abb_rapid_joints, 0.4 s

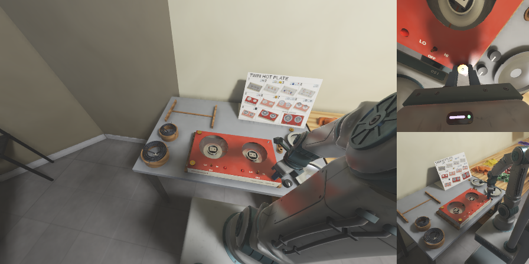R joints 15 -1 -14 144 -1 38 -65, 295 -134 78, -1 0 -100, 58 -81 -1, 23. Torso joints 424. Base. Camera 1 164 633, 65 11 -75, 17 -99 0
MoveAbsJ [15.2,-1.5,-14.4,143.7,-0.5,38.3,-64.9], vmax, fine, tool0;
g_MoveTo 23.1;
Set_torso [424.0];
Set_base [0.0,0.0,0.0];

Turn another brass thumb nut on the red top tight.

MoveAbsJ [16.4,-1.3,-13.4,143.5,-0.2,38.5,-11.2], vmax, fine, tool0;
g_MoveTo 0.0;
